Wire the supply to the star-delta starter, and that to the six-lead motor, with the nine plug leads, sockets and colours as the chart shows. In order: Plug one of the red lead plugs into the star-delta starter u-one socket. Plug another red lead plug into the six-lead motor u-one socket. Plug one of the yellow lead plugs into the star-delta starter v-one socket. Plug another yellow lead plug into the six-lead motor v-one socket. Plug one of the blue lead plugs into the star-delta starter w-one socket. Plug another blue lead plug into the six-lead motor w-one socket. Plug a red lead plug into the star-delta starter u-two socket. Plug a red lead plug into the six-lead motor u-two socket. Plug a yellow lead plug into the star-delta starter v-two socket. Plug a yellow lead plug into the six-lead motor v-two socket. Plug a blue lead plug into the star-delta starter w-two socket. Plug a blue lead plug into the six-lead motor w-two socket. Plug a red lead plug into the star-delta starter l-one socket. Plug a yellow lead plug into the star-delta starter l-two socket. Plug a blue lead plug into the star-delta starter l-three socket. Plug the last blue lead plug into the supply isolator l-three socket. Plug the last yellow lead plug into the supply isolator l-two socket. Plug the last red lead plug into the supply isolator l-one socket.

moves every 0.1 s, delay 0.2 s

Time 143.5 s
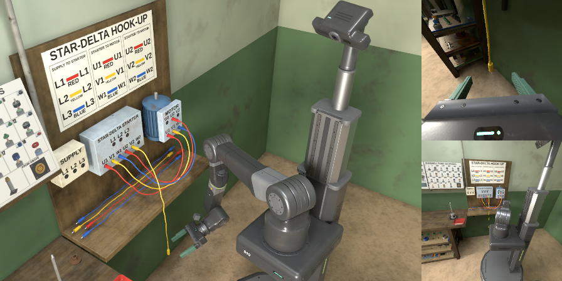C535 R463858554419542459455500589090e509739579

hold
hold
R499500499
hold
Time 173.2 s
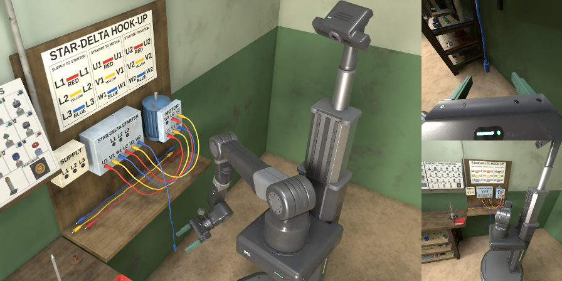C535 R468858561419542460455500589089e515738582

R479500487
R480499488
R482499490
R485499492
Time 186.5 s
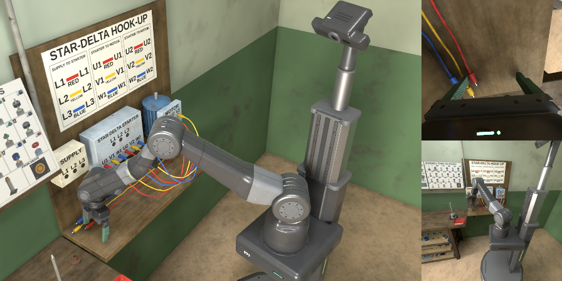C535 R393788513485598490573504431110e469669497

R514501504502490496500
R513501505503490496500
R512500504503492496460
R508500503502495497462
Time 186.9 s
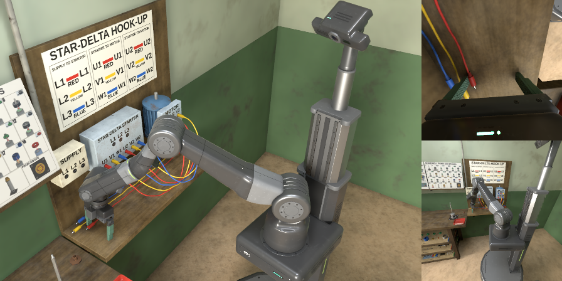C535 R398789515490599490580502441095e469669497

hold
hold
R500499500500500500500
hold
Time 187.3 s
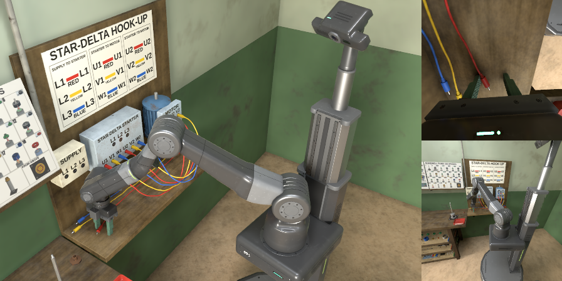C535 R401789516495600493585500448040e469669497

hold
hold
R500499501499500501500
R498498502498500501464
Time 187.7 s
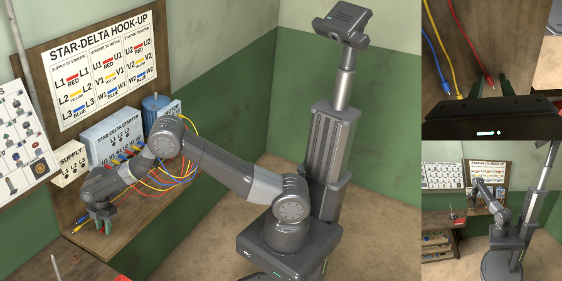C535 R401789516495600493585500448036e469669497

hold
hold
hold
hold
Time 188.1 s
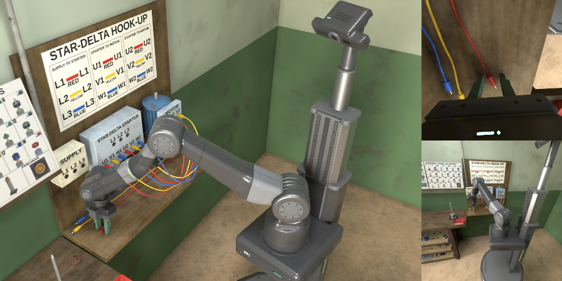C535 R400789516495599491585500448036e469669498

hold
hold
hold
R503494496500504501500
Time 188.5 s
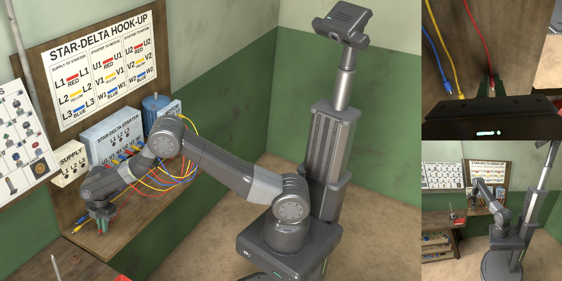C535 R400789516495599491585500448011e469669498

R506487492500507500500
R510475487500512500500
R514465483500517500500
R515452483500521501500
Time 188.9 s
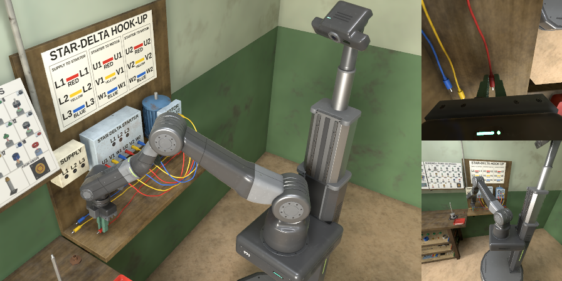C535 R401786514494599492581500441011e471667497

R514442486499522502500
R513434492498522503500
R511430497497521505500
R510427501497520506500
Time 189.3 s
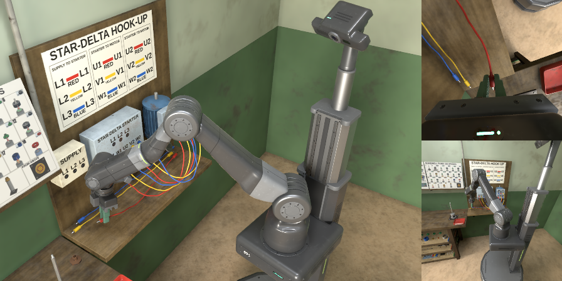C535 R407763507489599494559502419011e482650492

R509426503497520506500
R509426503498520506500
R508427502498520506500
R509429496498520506500
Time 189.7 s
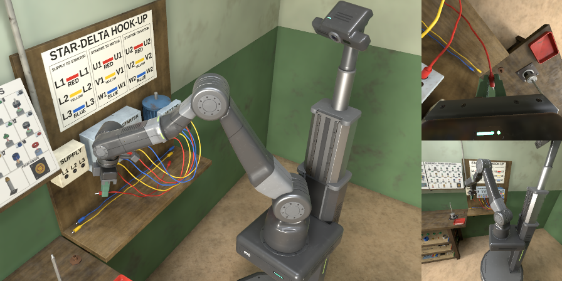C535 R411732508478597495530502405011e501632491

R510432488498521506500
R511436477500522507500
R511440469501523507500
R513444467501523507500
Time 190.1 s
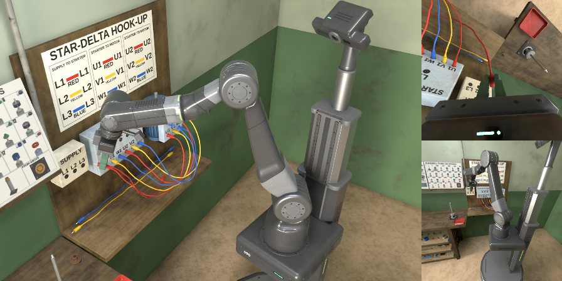C535 R415701505468595501499501400011e520622488

R515447472501521507500
R519449488501518506500
R523451506501514505500
R527453526501510504500
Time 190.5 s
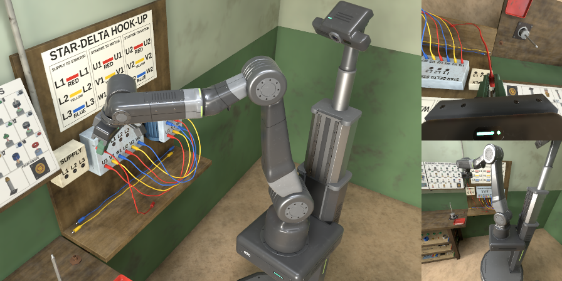C535 R421677492460591515467501406011e534616483

R530455539501508503500
R530462543501507502500
R527473540500506500500
R522495533499504497500
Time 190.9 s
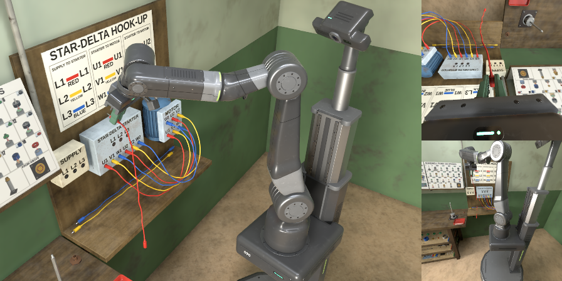C535 R432657505458588522453499412011e547613485

R517517526498503495500
R511541517496502493500
R508557511495502491500
R505566508494502490500
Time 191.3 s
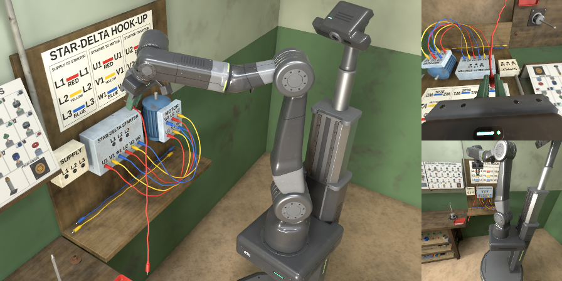C535 R441658518463590522448499415011e553613487

R504566508493501490500
R499561513494501490500
R493554518495501491500
R485546525496501493500
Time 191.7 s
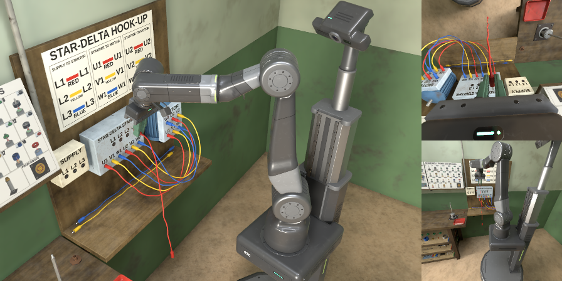C535 R443687523478597514446499416011e545614489

R479539531496500495500
R476532534497500496500
R474527533498500496500
R476522529499500497500
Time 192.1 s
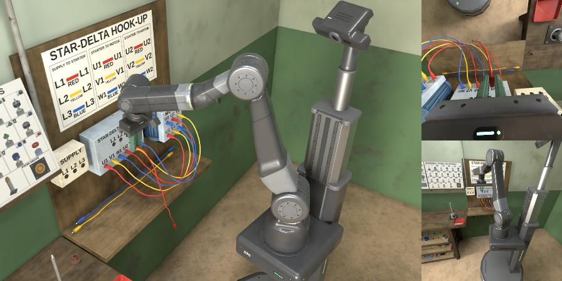C535 R435706535488599507445499417011e526619495

R479518523499500499500
R483512516499500500500
R487508510
R492504506
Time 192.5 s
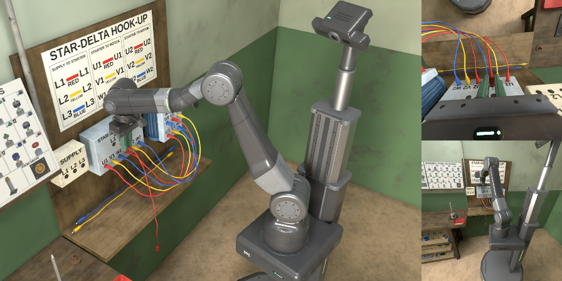C535 R424716546492600505445500417011e509628503

R496502503
R499500501
hold
R501499500
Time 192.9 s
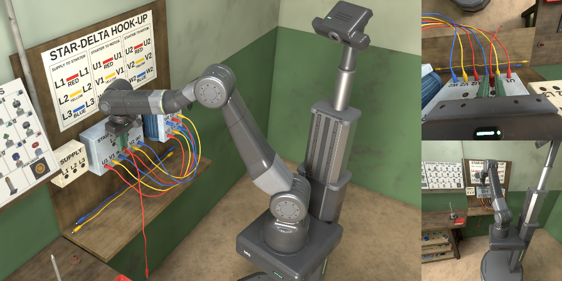C535 R421718549492600504445499417011e504632505

hold
hold
R498500501500500498500
R496501503499500497500
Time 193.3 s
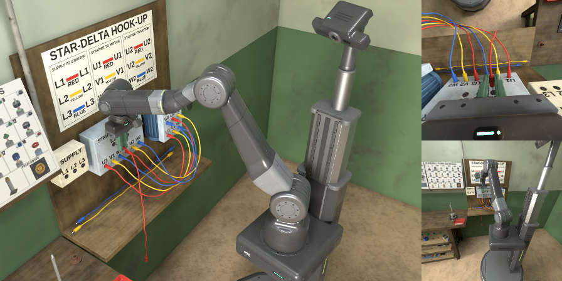C535 R421718549492600505445499417011e504632506

R493501504
R494500505
R494499504
R494499505
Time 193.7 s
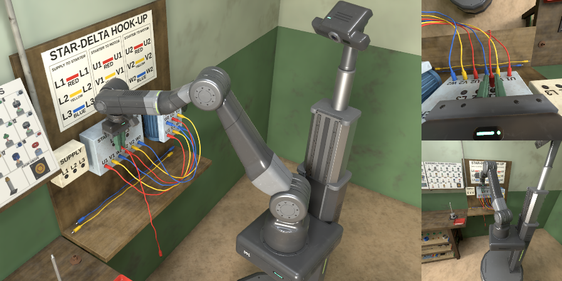C535 R418719551495600504445500417011e501635507

R493500505
R492500506
R491500506
R493500505
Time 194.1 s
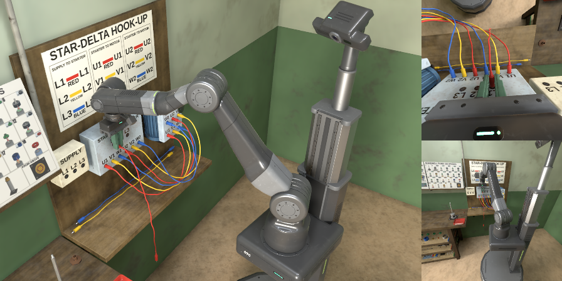C535 R416718552495600503445500416011e498637508

R493500505
hold
R493500505
hold
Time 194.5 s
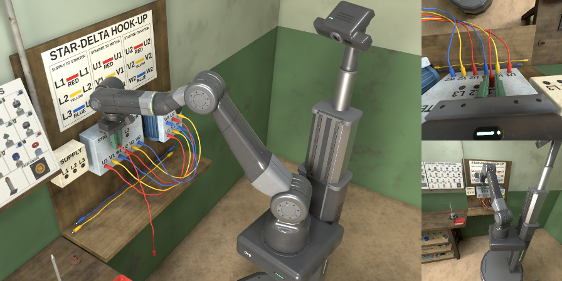C535 R416718552497600502445500416011e496639509

hold
hold
hold
hold
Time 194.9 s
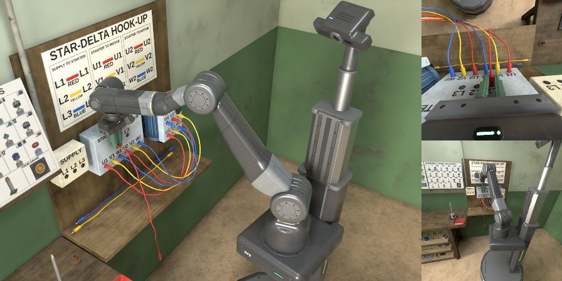C535 R415718552497600502445500416011e496639509

R497499503
R499499501502500503514
R500499500502501502508
hold
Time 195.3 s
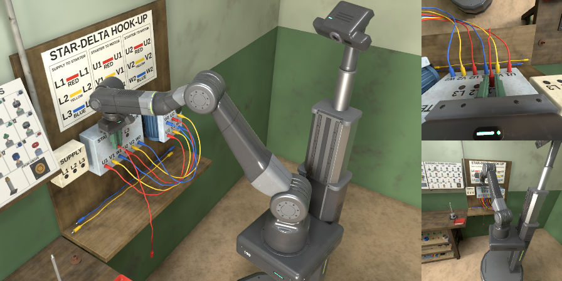C535 R415718552496600502445500416011e497639509

hold
hold
hold
hold
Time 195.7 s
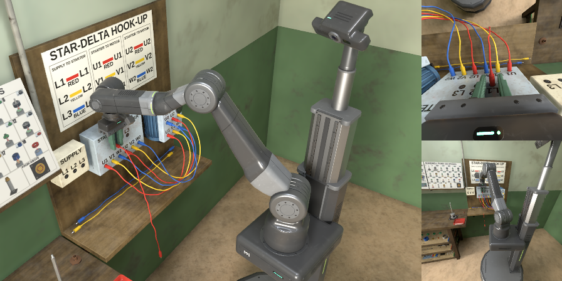C535 R415719553495600504444500417022e497638509

R501494499
R502488498
R503480493
R505474486
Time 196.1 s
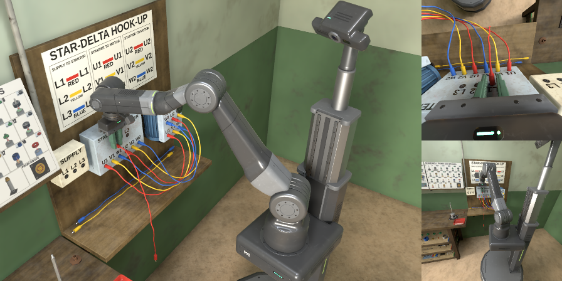C535 R415717553495600504444500417019e498637508

R507472474500499501500
R509474463500497502540
R511484452501494504540
R512496446503490507540
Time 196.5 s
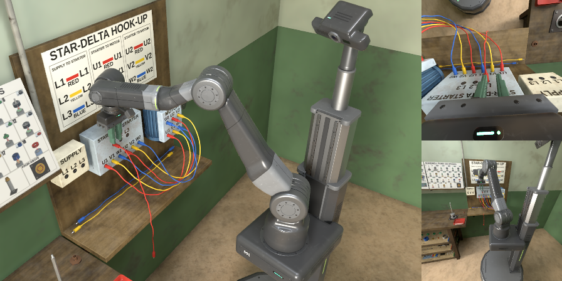C535 R417706544494600504445500416019e503633504

R512508443504485511540
R511518444505481513540
R508526448505479513540
R503532454504479512534
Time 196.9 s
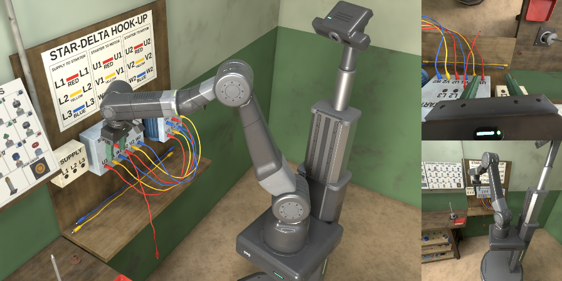C535 R422707521480598507462498408068e517623493

R495539464502480509500
R487545473501480506500
R479550481500480503500
R474554487500481501500
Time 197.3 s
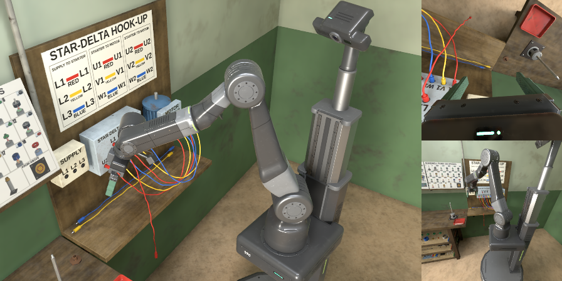C535 R421722502463593503492500400110e523620487

R471555492500482500500
R471554495500482500500
R469551500500484501500
R466549506500485502500
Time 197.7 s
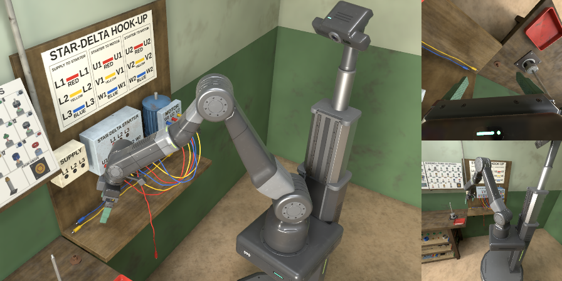C535 R409746497463593493521501402110e504630486

R463546513500487502500
R461544518501489502500
R464539518501490502500
R470532516500492502500
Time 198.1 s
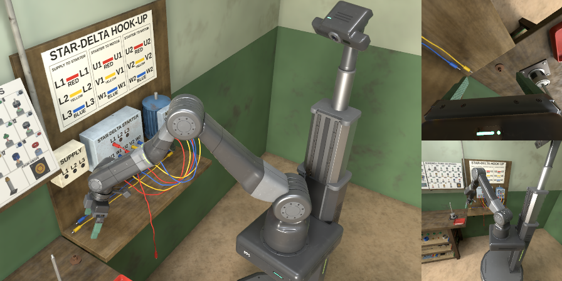C535 R394767500464592485542502409110e484648490

R479522511500494502500
R488513507
R494505504500499501500
hold
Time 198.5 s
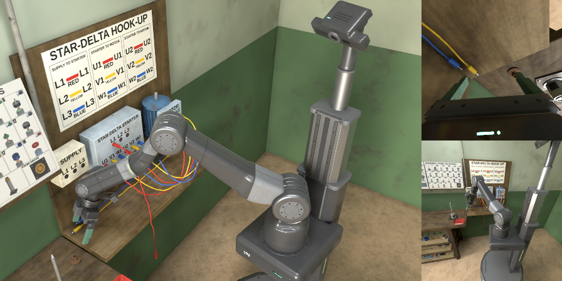C535 R382780506464591482552503414110e472665495

hold
hold
R500505501
R499511501
R499513501
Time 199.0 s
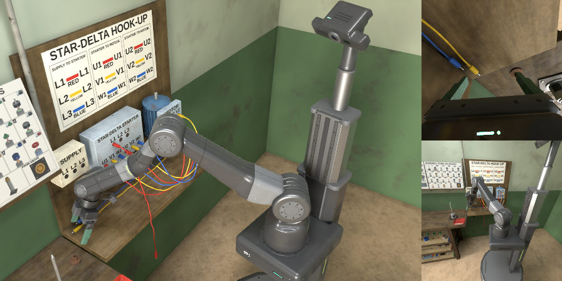C535 R381781506464591482552503415110e470667496

R500511500
R501507500
R503504500501498500460
R510501501501492498460
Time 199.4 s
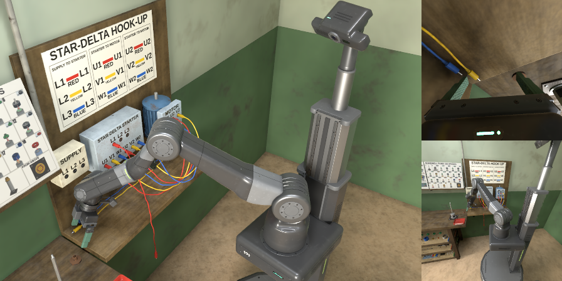C535 R380787507464591482552503415110e468671496

R518500502502487496460
R518499504503488495500
R514500503503491495460
R512501502503492495460
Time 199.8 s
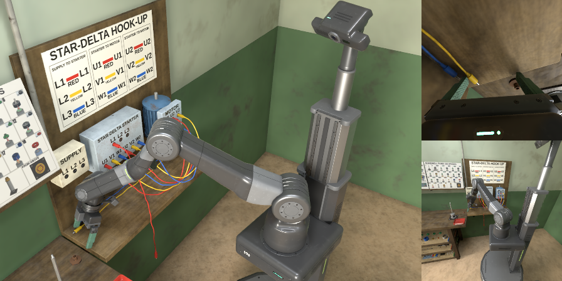C535 R384788507468593480561503421100e468671497

R513500502504491495466
R515500503506489493500
R518500504508487491500
R518501504509486491500
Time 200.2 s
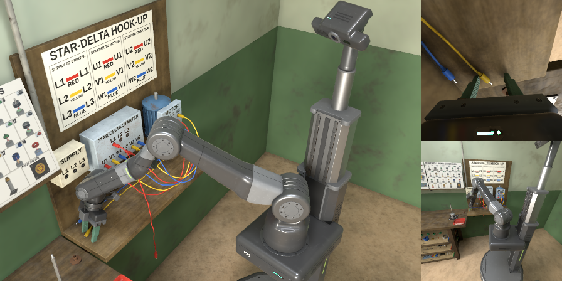C535 R389788508478596481572502430044e469670497

R517501503509487492500
R511500502506492495500
hold
R501499501501500500500
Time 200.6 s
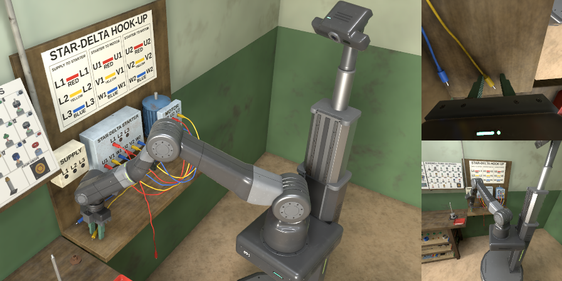C535 R396789510494599491584500446036e468671494

hold
hold
hold
R498499499499495501500
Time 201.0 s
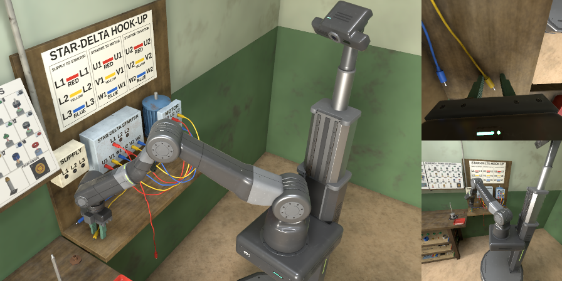C535 R397789510495600493585500448036e468671494

R495499499498491501464
R496499500498493500500
R499499500
hold
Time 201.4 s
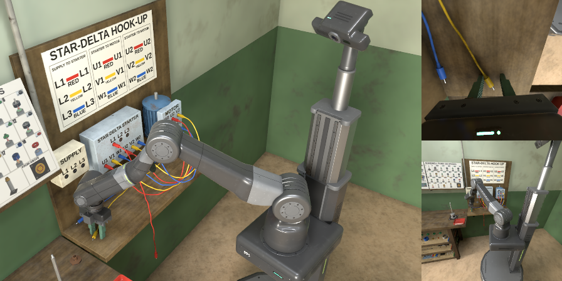C535 R396789510495600491589500454036e468672494

R501499500500500501500
R501499500
hold
hold
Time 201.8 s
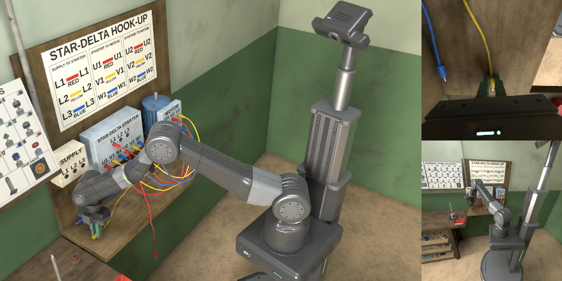C535 R395789510495599490590500456011e467672495

R504493496500503500500
R507486492500507500500
R510474486501513500500
R513463482500519500500
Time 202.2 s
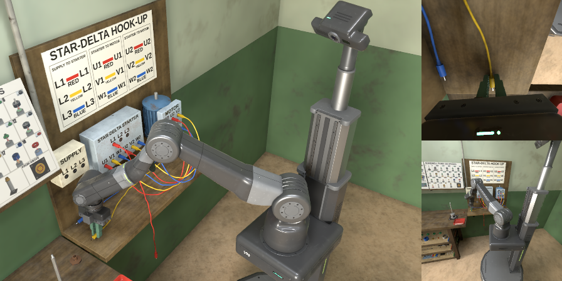C535 R396788509495599490588500453011e468671494

R516449481498523502500
R517438485497526504500
R515430491496527506500
R513426496494527508500
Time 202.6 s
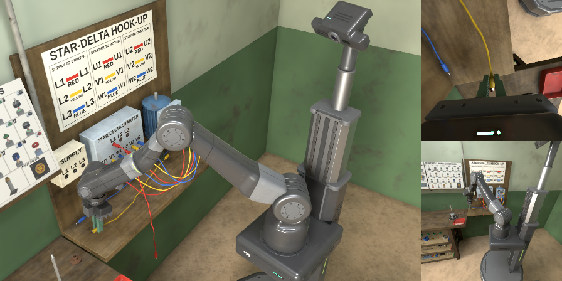C535 R402770502490599491570501429011e477656490

R510423498494526509500
R507422498496526508500
R504423496497526507500
R501423495498525507500
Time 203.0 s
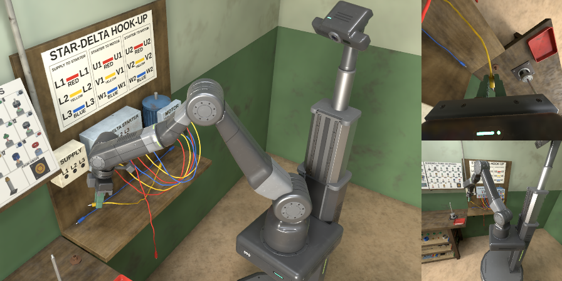C535 R407737500474596491536501407011e498635488

R499422493500525506500
R498422493500525505500
R498424493500524505500
R500427494500523505500
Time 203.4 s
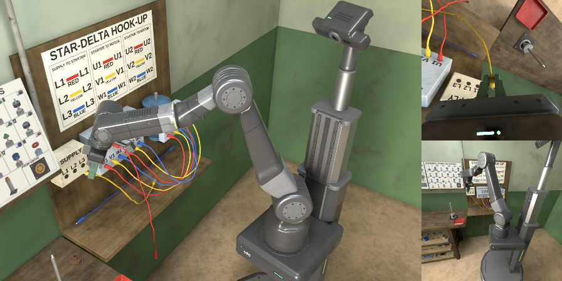C535 R407703497463593502498501400011e515624485

R504436496501520504500
R510447500501517503500
R517462506500512503500
R523472509500507502500
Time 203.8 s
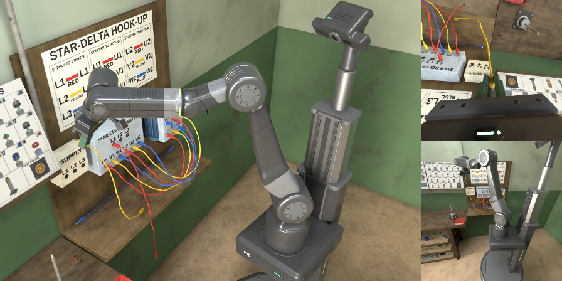C535 R407673495460590515466500406011e523621482

R527479512501504501500
R528483513501503501500
R529484513501503501500
R530484513501503501500
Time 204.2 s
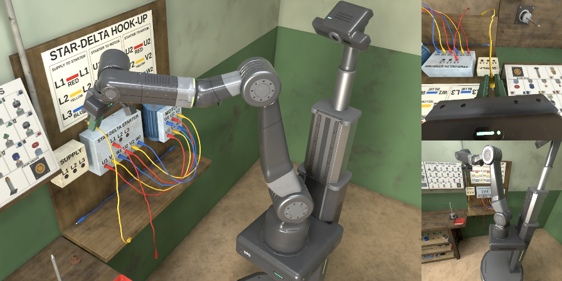C535 R417662500459589520456500410011e531617483

R529484513501503501500
R529484513501502501500
R529485512500502501500
R529485513500503501500
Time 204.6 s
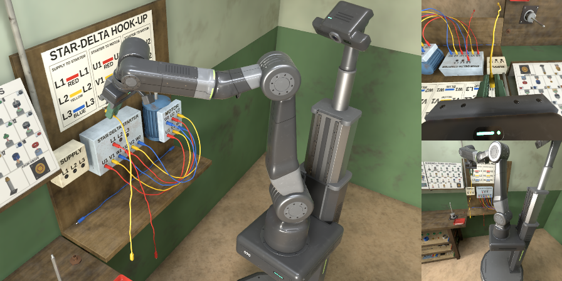C535 R429655506458588523452500412011e543614485

R527488514501503500500
R526495515500503499500
R522509518499502498500
R519523523498502496500
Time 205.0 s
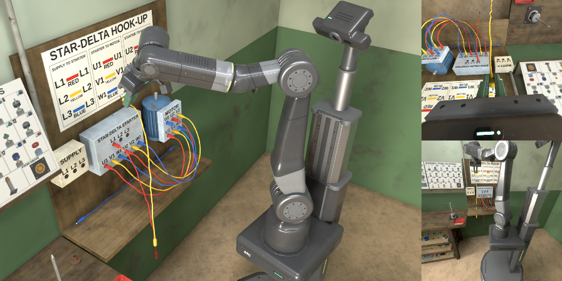C535 R441650512458587525449500414011e555613487

R514539526496502494500
R512551528495501493500
R511558530495501492500
R510559531495501492500
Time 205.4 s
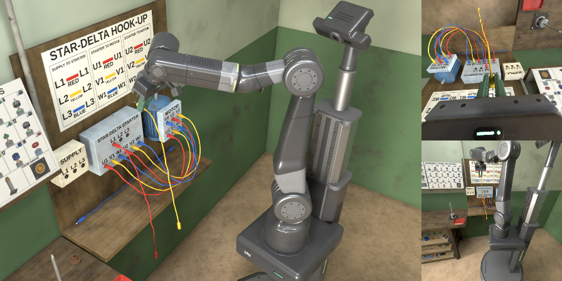C535 R448663522465591521447499415011e559612487

R509558531495501492500
R506557530495501491500
R496553528496501491500
R484547527496501492500
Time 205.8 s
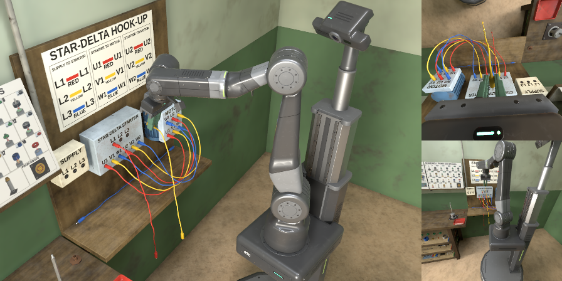C535 R452689536476596514446499416011e550613490

R471539525496501493500
R461532522496500494500
R460525519497500496500
R465518516498500498500
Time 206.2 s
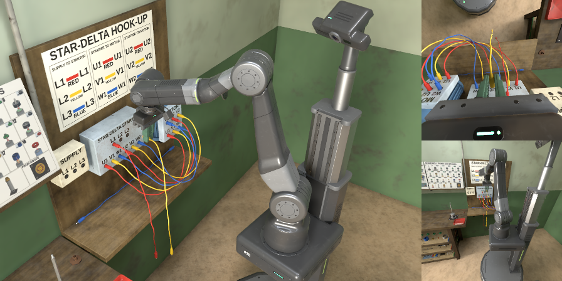C535 R443708548489599507445500417011e529619499

R474512512499500499500
R483508509
R490504506
R495502503
